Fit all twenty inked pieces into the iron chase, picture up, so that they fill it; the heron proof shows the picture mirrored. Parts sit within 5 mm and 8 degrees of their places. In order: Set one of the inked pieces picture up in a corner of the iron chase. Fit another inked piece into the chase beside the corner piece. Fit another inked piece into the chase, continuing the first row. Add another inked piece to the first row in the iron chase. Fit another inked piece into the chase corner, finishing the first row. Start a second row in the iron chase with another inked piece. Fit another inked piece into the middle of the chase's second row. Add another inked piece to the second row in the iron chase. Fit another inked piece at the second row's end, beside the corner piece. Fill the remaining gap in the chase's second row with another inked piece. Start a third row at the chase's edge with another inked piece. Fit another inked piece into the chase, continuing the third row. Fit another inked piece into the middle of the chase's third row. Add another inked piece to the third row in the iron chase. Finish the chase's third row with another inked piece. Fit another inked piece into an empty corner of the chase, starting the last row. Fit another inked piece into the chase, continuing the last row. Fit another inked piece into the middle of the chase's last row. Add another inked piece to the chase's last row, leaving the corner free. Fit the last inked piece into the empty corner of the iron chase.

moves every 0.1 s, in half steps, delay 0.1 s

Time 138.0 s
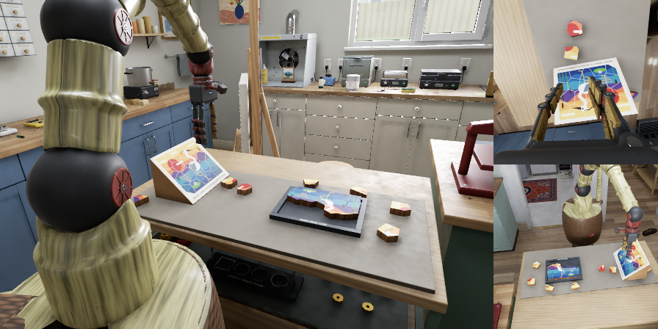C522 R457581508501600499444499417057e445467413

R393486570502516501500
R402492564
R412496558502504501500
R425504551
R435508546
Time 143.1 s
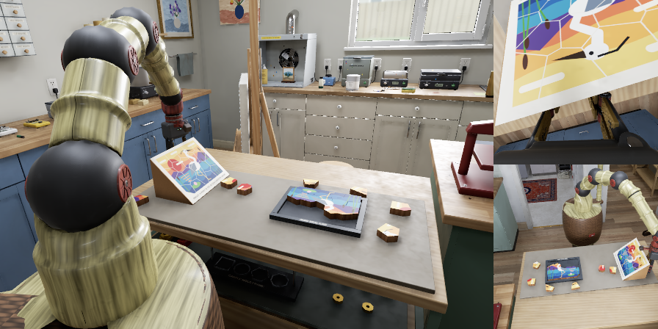C522 R427618530501600499432500426047e432497437

hold
hold
hold
hold
hold
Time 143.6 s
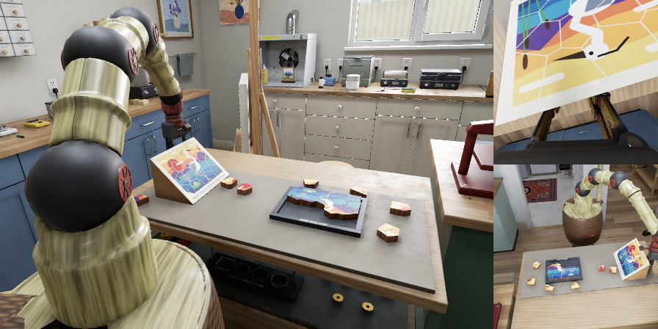C522 R427618530501600499432500426046e432497437

R502486497
R501474498
R498460499
R497454498
R496446500
R496442500
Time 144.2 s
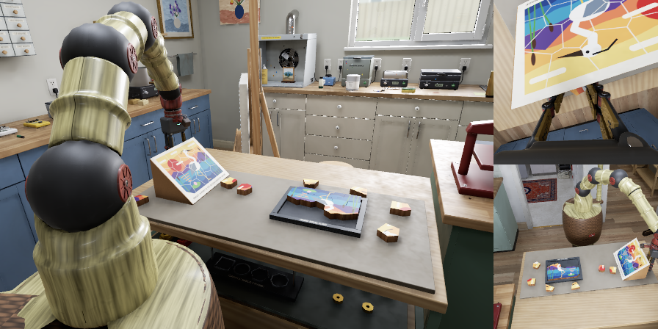C522 R427612530501600500432500426046e431494436

R492436502
R489432503
R488422505
R487418502
R493410501
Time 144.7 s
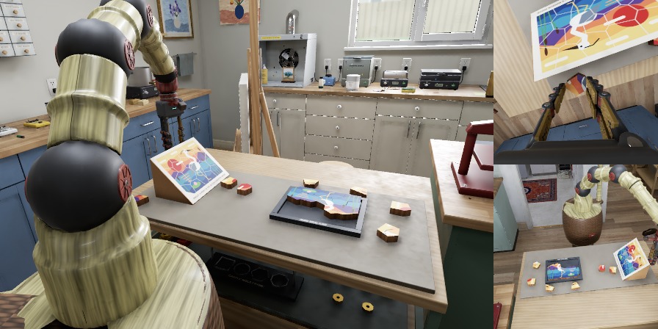C522 R424594532501600500432500426046e430486432

R500408496
R518416485
R536432472499502502500
R563456453499504502500
R585474440500510500500
